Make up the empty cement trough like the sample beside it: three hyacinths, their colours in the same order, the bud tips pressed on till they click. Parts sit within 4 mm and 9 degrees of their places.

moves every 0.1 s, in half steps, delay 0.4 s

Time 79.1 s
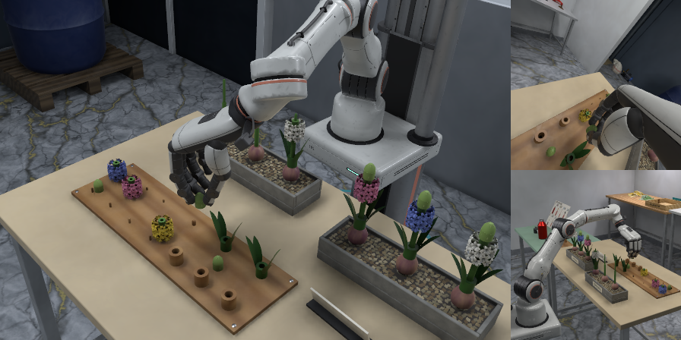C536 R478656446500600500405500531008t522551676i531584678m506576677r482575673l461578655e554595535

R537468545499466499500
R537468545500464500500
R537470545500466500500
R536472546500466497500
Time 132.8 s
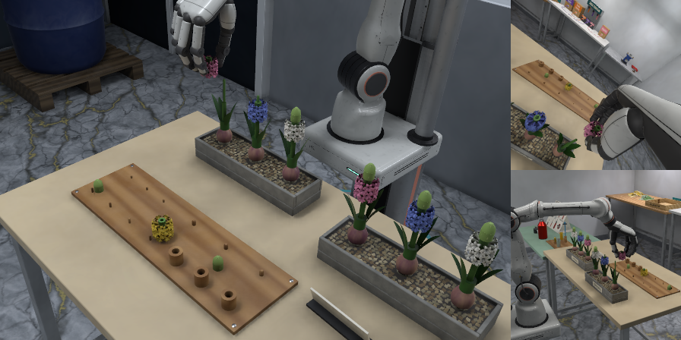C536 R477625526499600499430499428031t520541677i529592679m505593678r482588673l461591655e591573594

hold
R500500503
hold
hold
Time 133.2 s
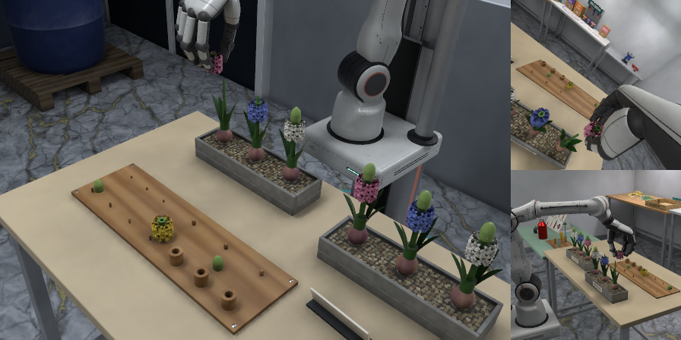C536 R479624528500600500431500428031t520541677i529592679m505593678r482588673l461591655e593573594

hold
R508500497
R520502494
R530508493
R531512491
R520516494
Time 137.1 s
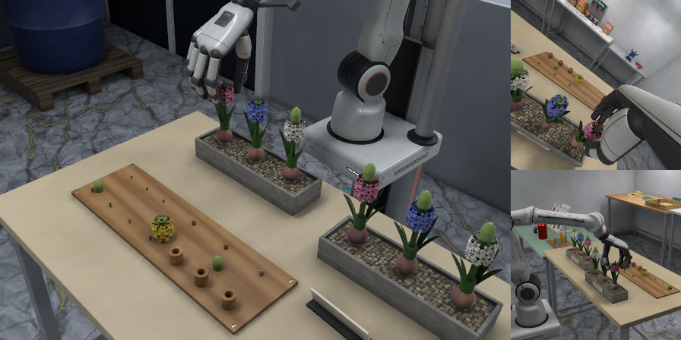C536 R485644526500600500430500428050t521531677i530602679m505602678r482603673l461606655e597574597

R500458500t500509500i500490500m500492500r500491500l500492500
R500448497t500502500i500498500m501500500r500493500l500493500
R501458479500502500500t500506499i500497499m500499500r500493500l500493500
R501478456500504500500t500501500i500495499m500497500r500498500l500499500
R502500432500510500500t500504500i500494500r500496500l500496500
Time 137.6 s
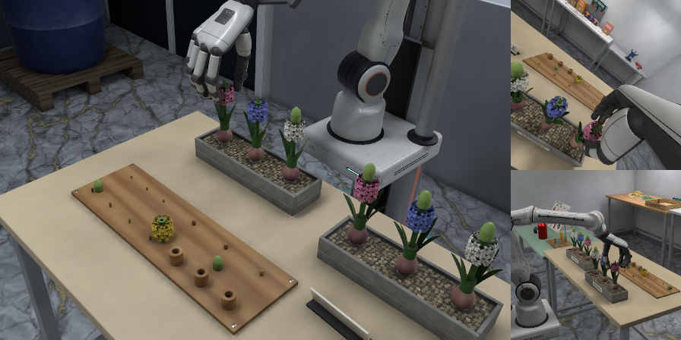C536 R485642526500600500430500428049t521531677i530601679m505601678r482602673l461605655e598575597

R502516415500518500500t500503500i500496500m500495500
R503526405500522500500t500504500m500495500r500498500
R506530405499524501500i500498500m500499500
R506534405499526501500t500506499i500496499m500499499
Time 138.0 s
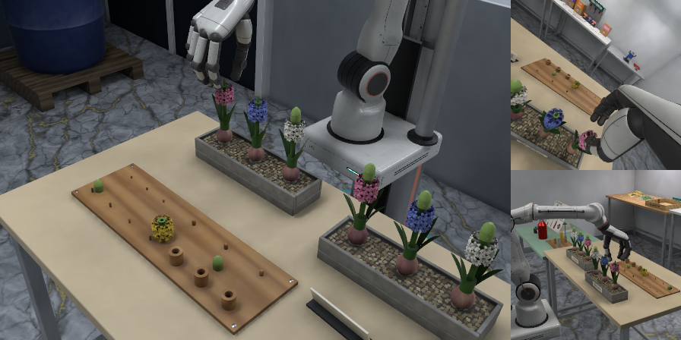C536 R485633521500600500429500429037t522538676i530594678m506597678r482593673l461597655e595574597

R506536408499526501500t499500500i499500500m500499500
R504540407497528503500t500503500i500499500m500498500
R504540407497530503500t500498501i500502501
R504540409497530500500
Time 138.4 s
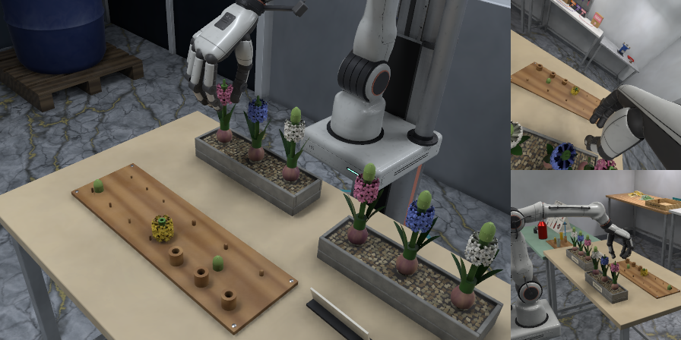C536 R486638501501600501419501442028t522542676i530590678m506591678r482591673l461594655e585573594

R505540412497530500500
R504540409499530501500
R504540409499528501500
R505542412499528501500
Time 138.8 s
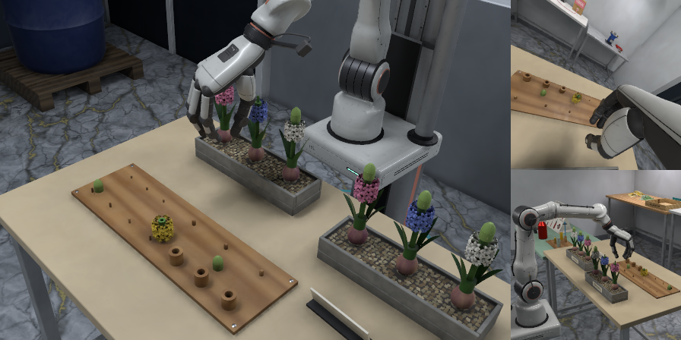C536 R487646483500600501409500458024t521544676i530589678m506590678r482591673l461594655e574572582

R505542412499526501500
R505542412499524501500
R503542414499522501500
R503538425499516499500
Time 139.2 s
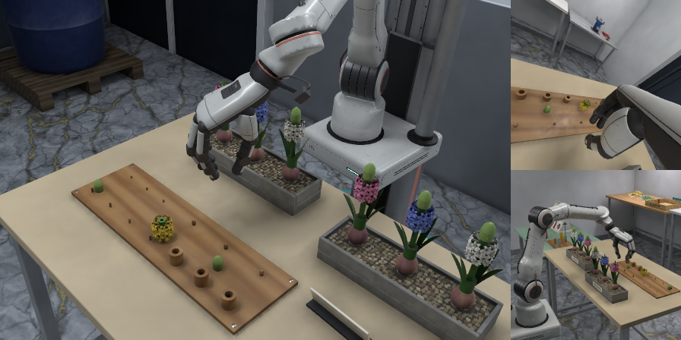C536 R488656460500600501401500483026t521543677i530590678m506590678r482591673l461594655e565577562

R503530439499510499500
R501518459
R503510477
R501502490
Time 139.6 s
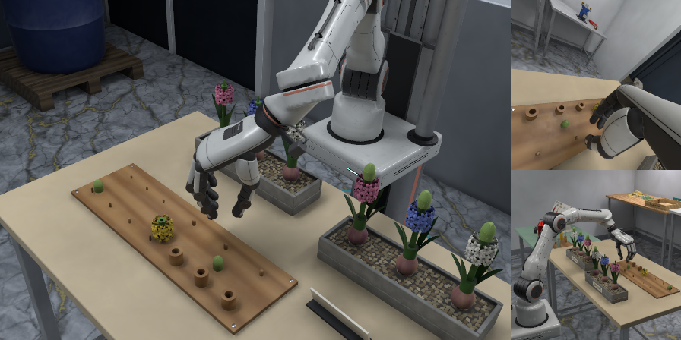C536 R489665440500600501400500503026t521543677i530590678m506590678r482591673l461594655e559589540

hold
hold
hold
R500498503
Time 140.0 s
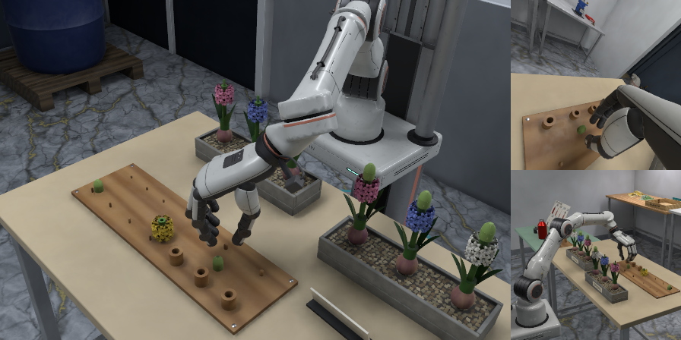C536 R489671430500600501400500508026t521543677i530590678m506590678r482591673l461594655e557598529

hold
hold
hold
hold
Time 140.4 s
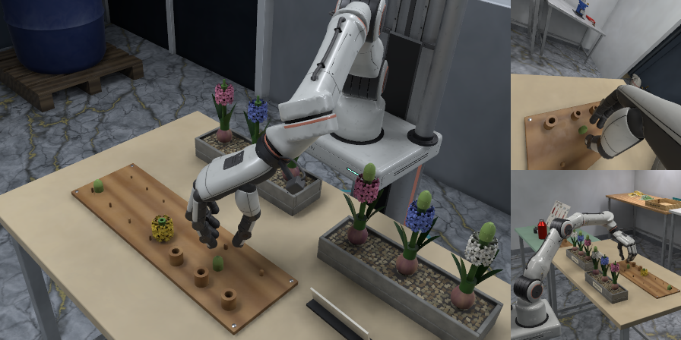C536 R489671429500600500400500507026t521543677i530590678m506590678r482591673l461594655e557598529

hold
R500496506
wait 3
R497504500
R494512497
R490526496
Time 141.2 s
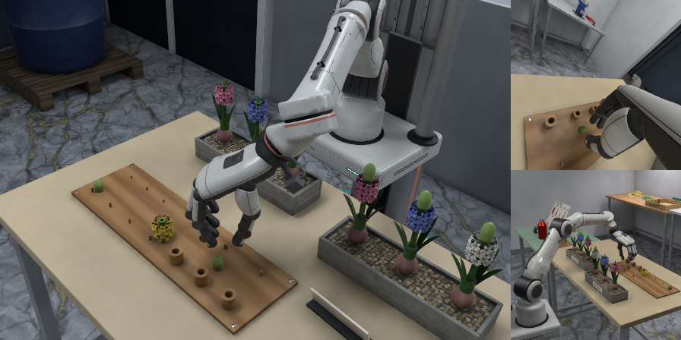C536 R489671430500600500400500507026t521543677i530590678m506590678r482591673l461594655e557598530

R489536494
R491538497
R499534501
R500520503
R500510503t500504500i500496500m500498501r500497500l500497500
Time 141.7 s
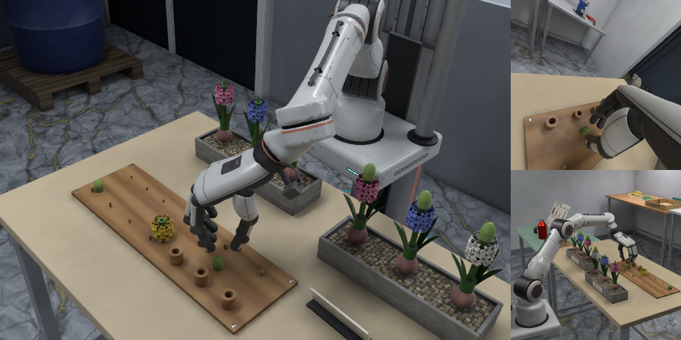C536 R488674429500600501400500507026t521543677i530590678m506590678r482591673l461594655e556600528

R500504503t500506500i500494500m500495501r500495500l500495500
R500504503t500506500i500493500m500495500r500495500l500495500
Rt500506499i500493499m500494499r500495500l500495500
Rt500500499i500499499m500494499r500495500l500495500
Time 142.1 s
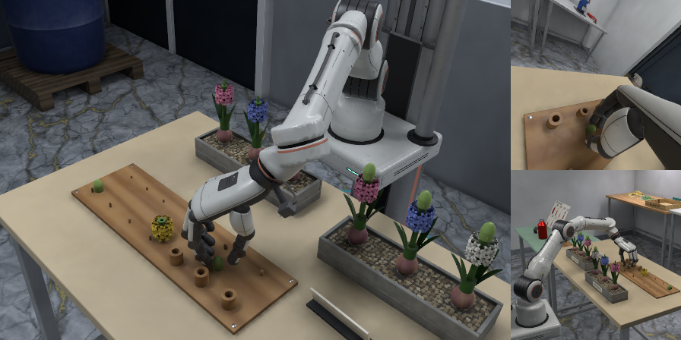C536 R487682428500600500400500507026t521543677i530590678m506590678r482591673l461594655e556602527

Rr500495500l500495500
Rm500495500r500495500l500495500
Rm500496500r500495500l500495500
Rt500500501m500495500r500495500l500495500
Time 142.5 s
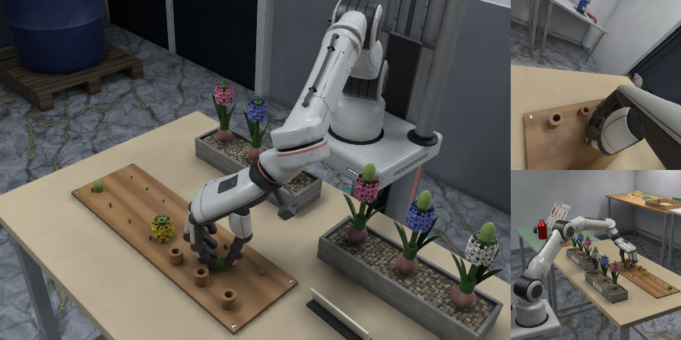C536 R487683428500600500400500507015t521548677i530584679m506584678r482585673l461588655e556602527

Rt500503500i500499500m500501500r500498500l500498500
Rt500508498i500497499m500501499
Rt501510497i500496499m500500499
Rt501506498i500497499
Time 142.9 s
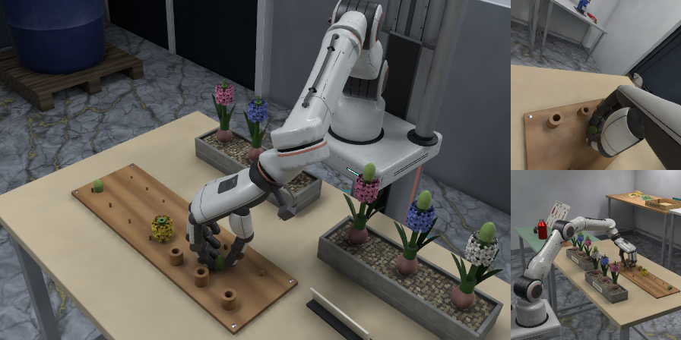C536 R487683428500600500400500507014t521546676i530584678m506578678r482579673l461581655e555602527

R500496503i499495499m500497499r500499500l500499500
R500488503t501509498i499492498m500496499
R501474504t501515496i499489497m501495498
R502452513499498501500t502520494i499488496m501495498
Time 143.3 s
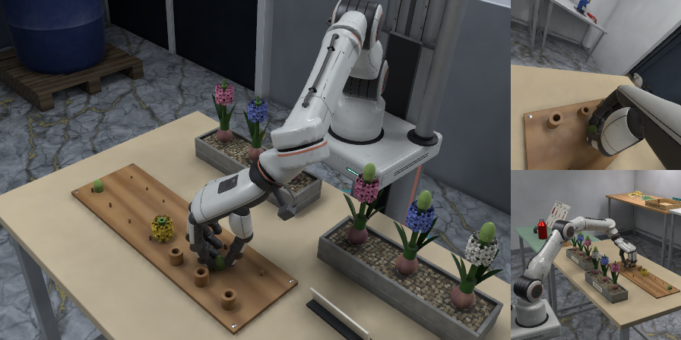C536 R487683428500600500400500507012t521548676i530584678m505579678r482576673l461579655e556602527

R503436523500494500500
R506426545500486500500t502520494i499486496m500494498r500499500l500499500
R508424566500480500500
R511426580500474500500t502522492i499484494m500493497
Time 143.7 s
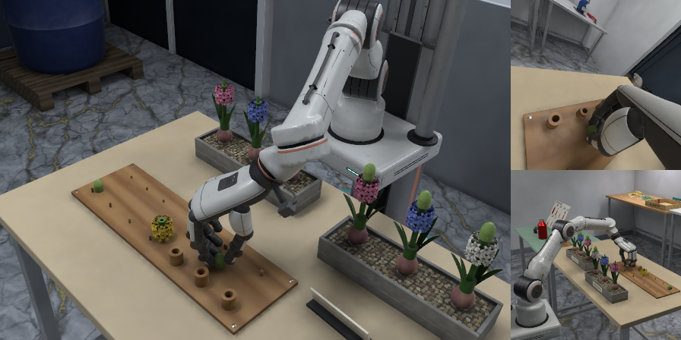C536 R487681428500600500400500507010t521549676i530584678m505577678r482576673l461578655e556601527

R512432585501472499500t502524491i499482493
R512438588501470499500t502527490i499481493m501492497
R511442592501468499500
R513446593500468500500
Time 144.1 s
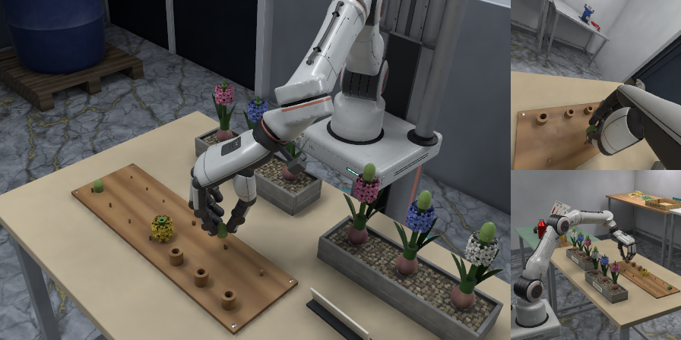C536 R488666437500600500400500497009t522551676i530584679m505577678r482575673l460577655e559590539

R513446593500468500500m501493496
R513448596501468499500
R513450596501468499500
R513454596501470499500
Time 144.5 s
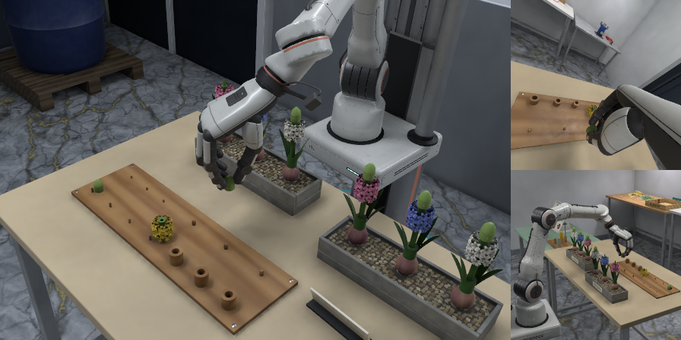C536 R491652456500600500403500474008t521551676i530584679m505576678r482575673l460577655e566577563

R513454596501470499500
R513456596501472499500
R513458593503476497500
R512462588503482497500
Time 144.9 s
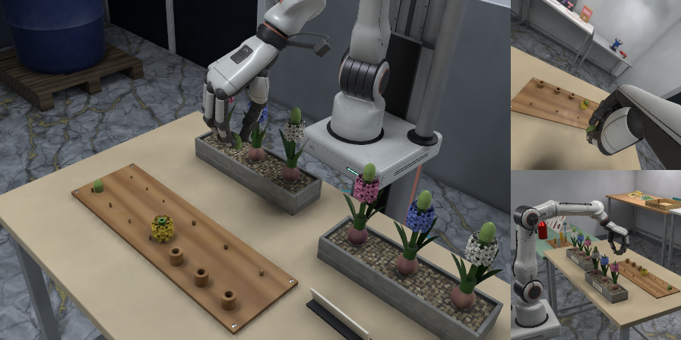C536 R494641477499600500413499450008t521551676i530584679m506576678r482575673l460577655e576572585

R509470573501486499500
R506478551
R503488528
R500496514
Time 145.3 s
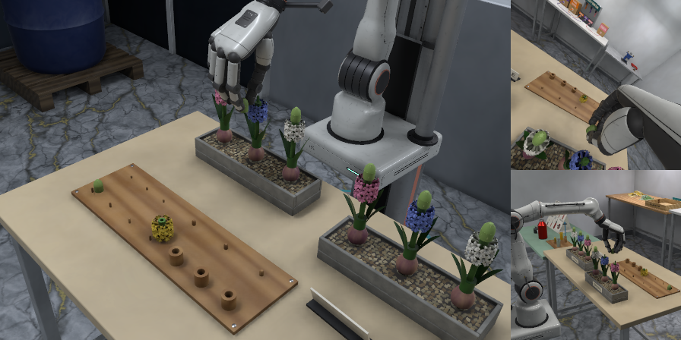C536 R497631498499600499426499433008t521551676i530584679m506576678r482575673l460577655e589573599

R500498506503500497500t502523491i499482493m500494497
Rt501518494i499485495m500495498
hold
hold
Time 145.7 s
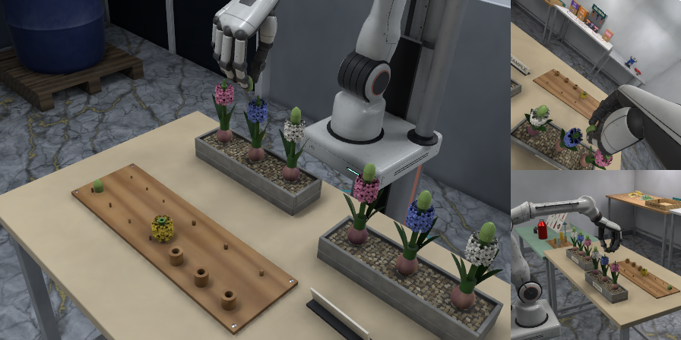C536 R498627509499600499431498428008t521551676i530584679m506576678r482575673l460577655e597575603

Rt501518494
hold
hold
hold
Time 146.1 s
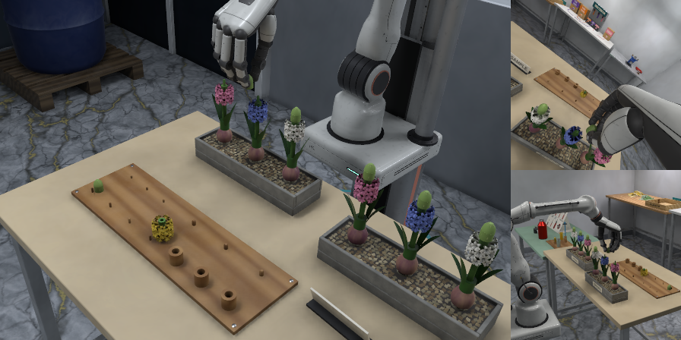C536 R498626510500600500431500428008t521551676i530584679m505576678r482575673l460577655e596575603

hold
R499500501
hold
R500500500
R500500500
hold
R501500501
R508500497
R518502493
R524506490
R527510490
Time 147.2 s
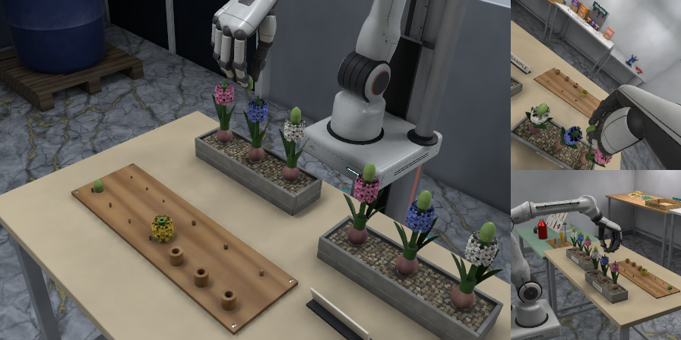C536 R498627510500600500430500428008t521551676i530584679m505576678r482575673l460577655e596575603

R517514494i499484494
R506516497
R500518500
R499514501t501518494
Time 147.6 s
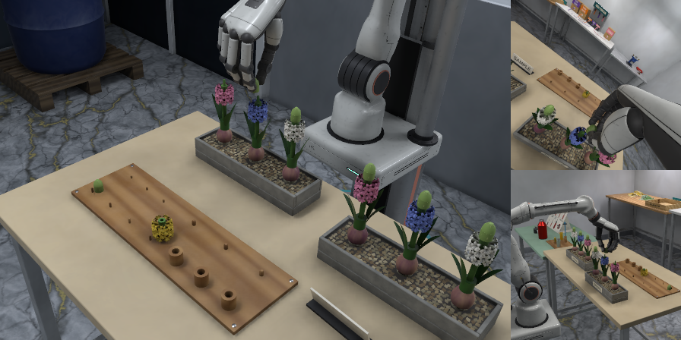C536 R502628508500600500430500428008t521551676i530584679m505576678r482575673l460577655e597575605

hold
R500502503
hold
hold
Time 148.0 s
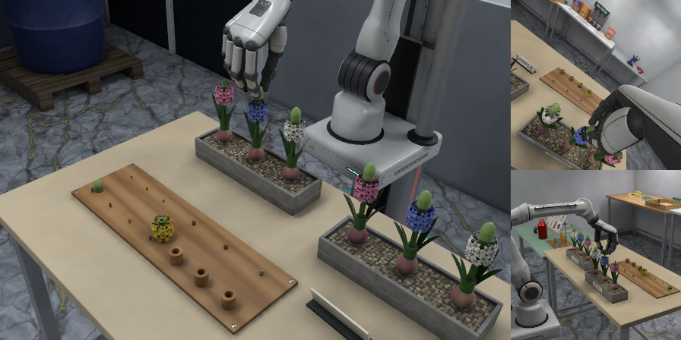C536 R504631507500600500430500428008t521551676i530584678m505576678r482575673l460577655e597576606

R500506500t502520493i498484494
R500512500t502522492i498483493m501494497
R500514500t502523492i499482493
R499512501
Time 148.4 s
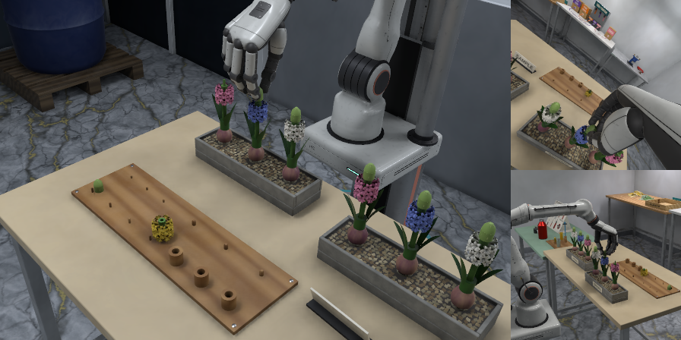C536 R504632508500600500430500428008t521550676i530584678m505576678r482575673l460577655e597576606

R500518503t502525491i499481493
R501522501t503528489i498480492m500493497
R500524500t504532487i498478491m500492496
R500528500t504535486i498480493m501491496
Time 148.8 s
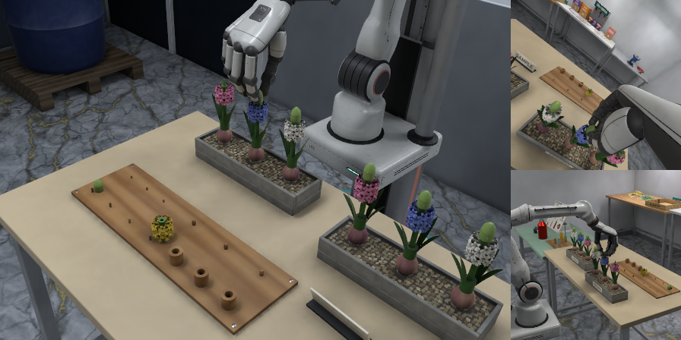C536 R504634507500600500430500428008t521550676i530584678m506576678r482575673l460577655e597576606

hold
Ri498479492
hold
hold
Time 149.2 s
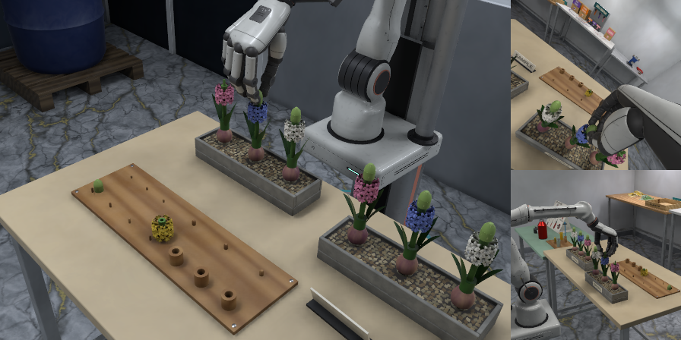C536 R504635507499600499430499428007t521551676i531583678m505575677r482575673l460577655e598576607

R501514501
R501500501
R499494501
R499488501
R500486500t503527490i497482494m500492496
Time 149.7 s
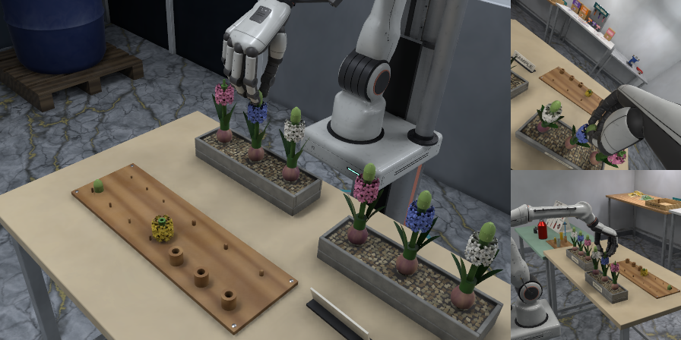C536 R504635507499600499430499428007t521552676i531584678m506576677r482575673l460577655e598576607

R500490500t503523492i498484495m500493497
R499494501
Ri498483494
hold
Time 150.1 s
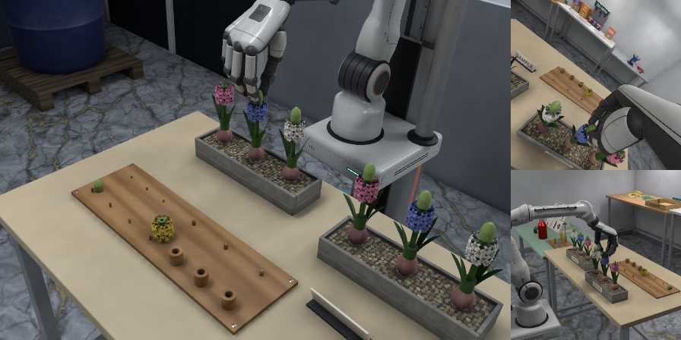C536 R504634508500600500430500428007t521552676i531584678m506576678r482575673l460577655e598576606

hold
hold
hold
R501508501
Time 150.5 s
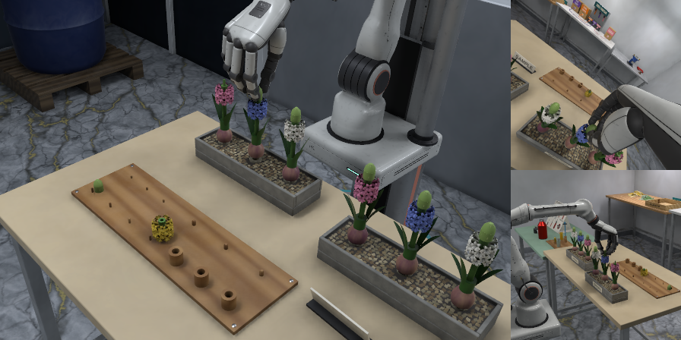C536 R504632507500600500430500428007t521552676i531585679m505576678r482575673l460577655e597576606

R501514501t501518494i499487496m501495498
R500512500t500506498i500496499m500498499
R500506500t500499500i500501500m500501500r500501500l500501500
Rt500499500i500501500m500501500r500502500l500502500
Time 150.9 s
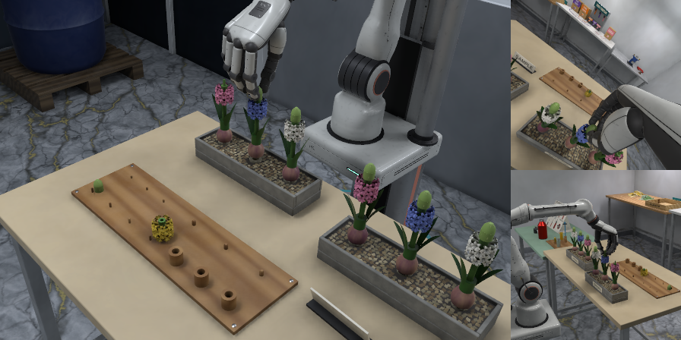C536 R504632507500600500430500428007t521552676i530585679m505576678r482575673l460577655e597576606

Rt500499500i500502500m500502500r500503500l500503500
R499502501t500498500i500502500m500503500r500503500l500503500
R499502501t500495500i499505499m500508500r500507500l500507500
Rt500491500i499506499m500514500r500512500l501511500
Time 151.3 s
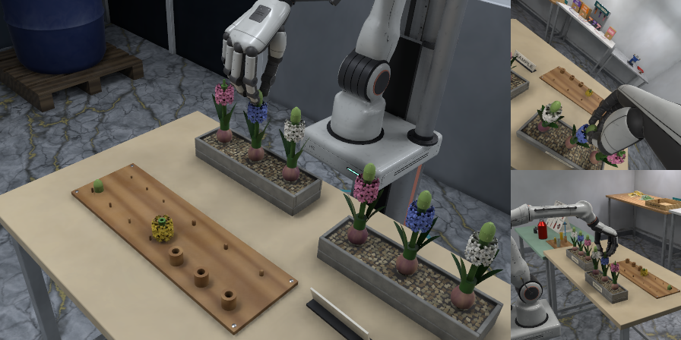C536 R504634507500600500430500428010t521550676i530586679m505576678r482575673l460577655e598576606

Rt500495500i500503499m501510500r500512500l500511500
Ri500499500l500508500
Rt500501500
Ri500498500
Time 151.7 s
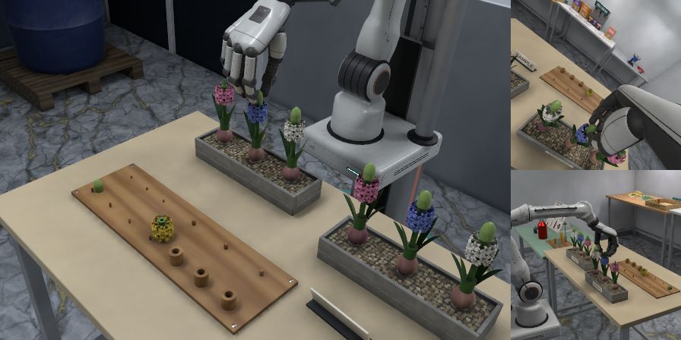C536 R504635507500600500430500428016t521547676i530589679m505580678r482579673l461582655e597576606

R500492500
R500482500
R499464501
R496444501
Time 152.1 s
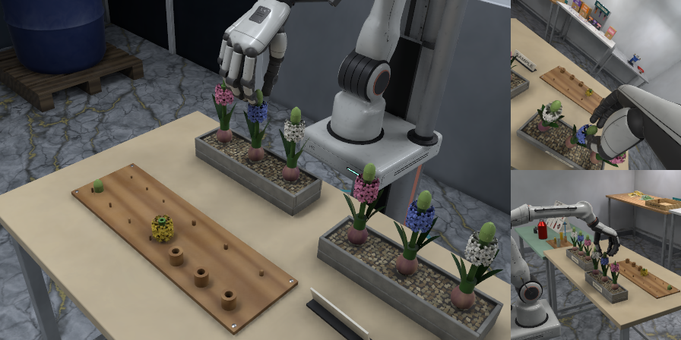C536 R504635507500600500430500428027t521542676i530591678m506590678r482591673l461594655e597576606

R480438497
R460446492
R436472488
R416500486
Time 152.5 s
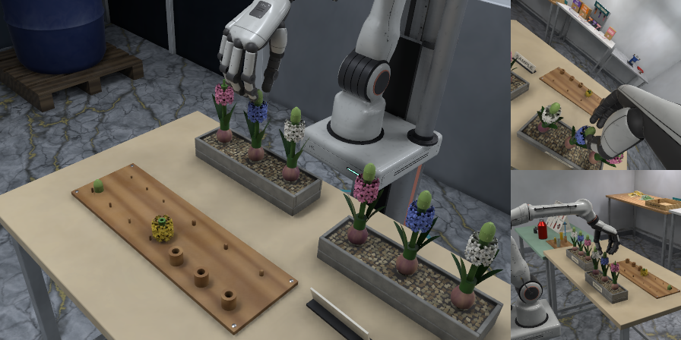C536 R504630507500600500430500428027t521543676i530590678m506590678r482591673l461594655e597576606

R406524481
R408536483
R409544484
R412548484
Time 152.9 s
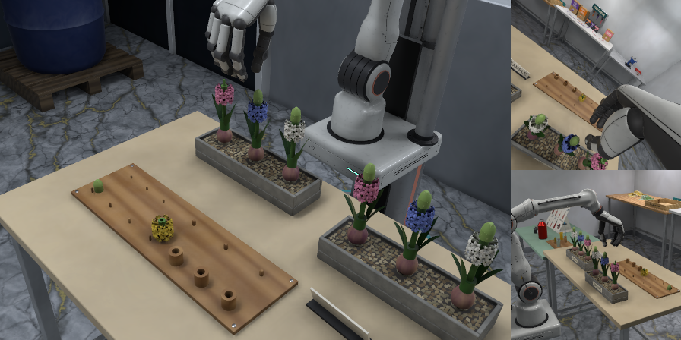C536 R496619506500600500431500428026t521543676i530590678m506590678r482591673l461594655e592574600

R412552484
R415554484
R416558486
R419558485
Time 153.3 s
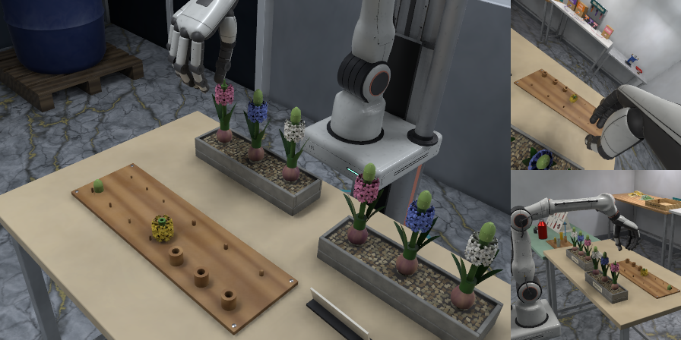C536 R476626502501600501431501428026t521543676i530590678m506590678r482591673l461594655e578572588

R421558487
R419560485
R421562484
R422562485
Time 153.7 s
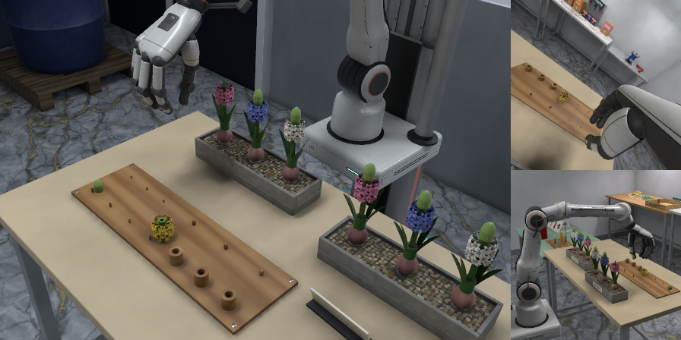C536 R456638498501600501431501428026t521543676i530590678m506590678r482591673l461594655e563574579

R423562487
R425562485
R429558487
R440550489
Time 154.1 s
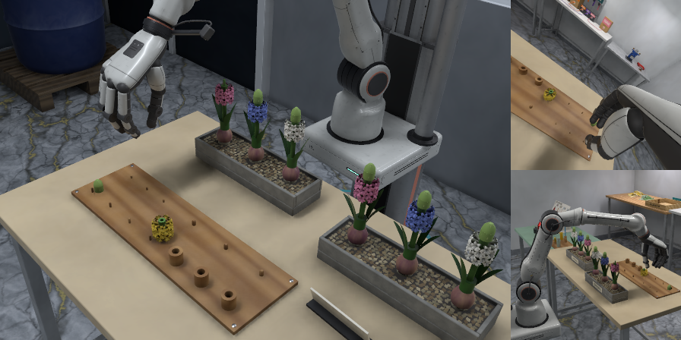C536 R441650495501600501431502428026t521543676i530590678m506590678r482591673l461594655e547580571

R456536493
R473522496
R489510497
R496502499
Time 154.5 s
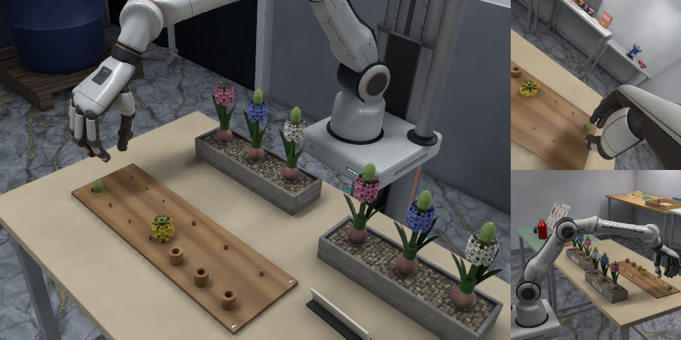C536 R422665491501600501431502428026t521543676i530590678m506590678r482591673l461594655e532589565

hold
hold
hold
hold
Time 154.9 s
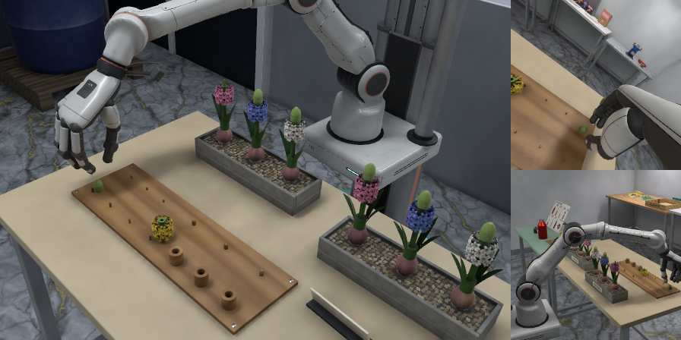C536 R415671490501600500431501428026t521543676i530590678m506590678r482591673l461594655e526594563

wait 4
R503498500
hold
hold
hold
R503504497500504500500
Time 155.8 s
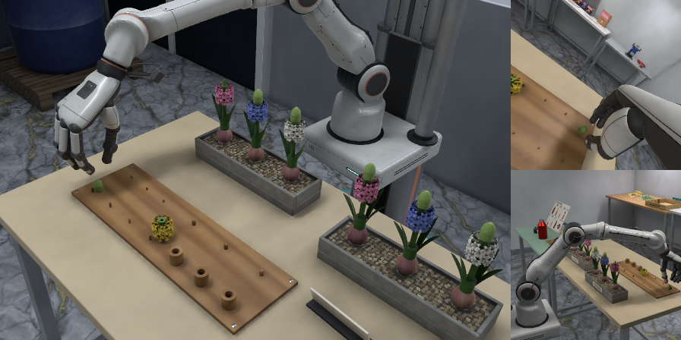C536 R415671490500600500430500428026t521543676i530590678m506590678r482591673l461594655e526594563

R503510491500510500500
R504522487500518500500
R504530487500524500500
R503536491500518500500
R501536496500510503500
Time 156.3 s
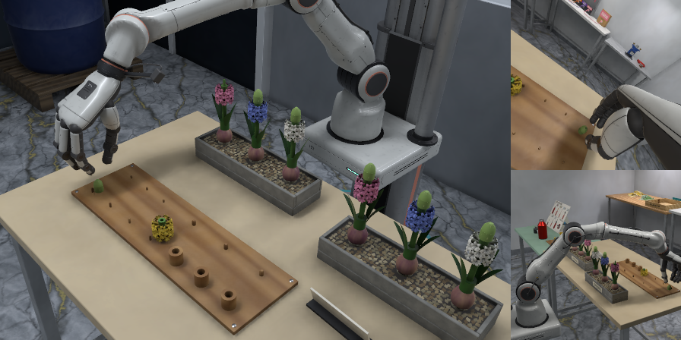C536 R415671489500600500429500429026t521543676i530590678m506590678r482591673l461594655e526594563

R503528500
R503514500t500502500i500497500m500497500r500497500l500497500
R501506501500500500500t500504500i500495500m500495500r500495500l500495500
R501504501t500504500i500495500m500495500r500495500l500495500
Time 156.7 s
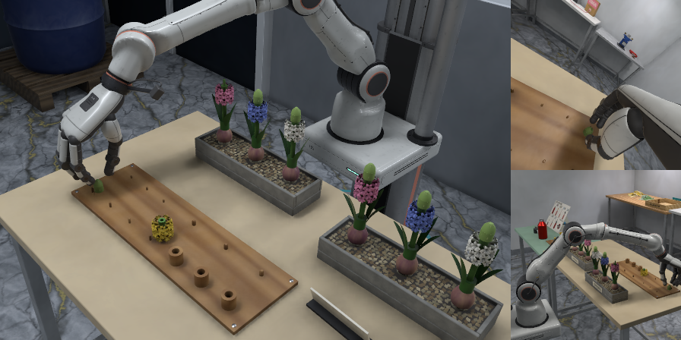C536 R415677487501600500421501439026t521543676i530590678m506590678r482591673l461594655e527595560

Rt500504500i500494500m500495500r500495500l500495500
Rt500504500i500494500m500495500r500495500l500495500
Rt500504500i500494500m500495500r500495500l500495500
Rt499500500i500498500m500499500r500494500l500494500
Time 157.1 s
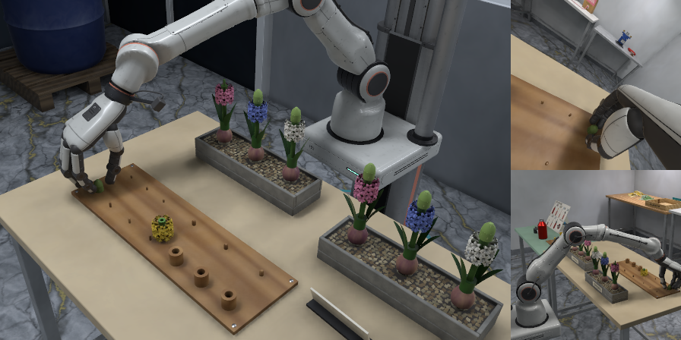C536 R415683486500600500419500441022t521545676i530588678m506588678r482588673l461591655e527595560

Rt500504499i500498499m500500499r500495500l500495500
Rt501508497i500496498m500499498
Rt501511497i500495498m500498499
Rm500497499
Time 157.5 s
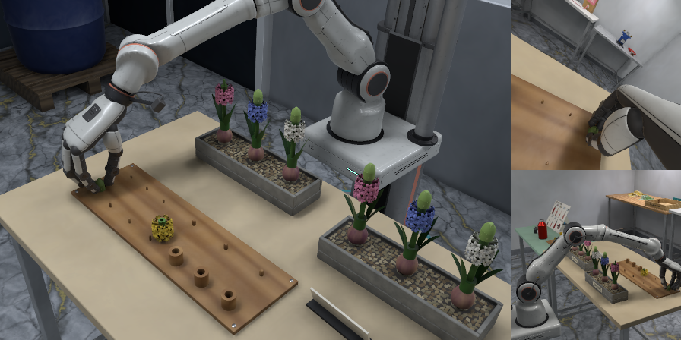C536 R415683486500600500419500441014t521547677i530582679m506583678r482583673l460585655e527595560

Ri499494498r500499500
Rm500496499l501499500
R501496501t501512497i499492498
R501488501t502521493i499488496m500493498
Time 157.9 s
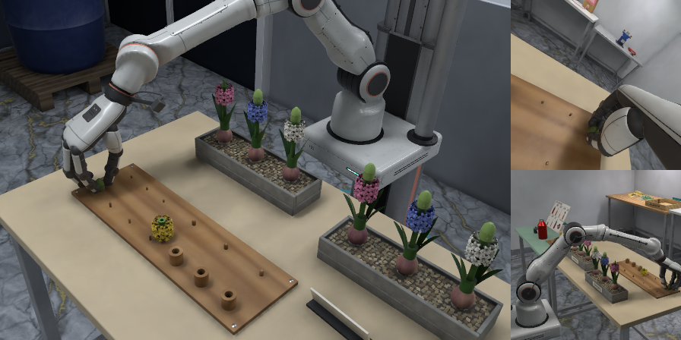C536 R415683486500600500419500441012t521549676i530581678m506583678r482577673l460580655e527595560

R501476501t503528489i499484494m501492496
R507456507m501491496
R516440513t503527490i499483493m501489495r500498500l500499500
R533428521500498500500
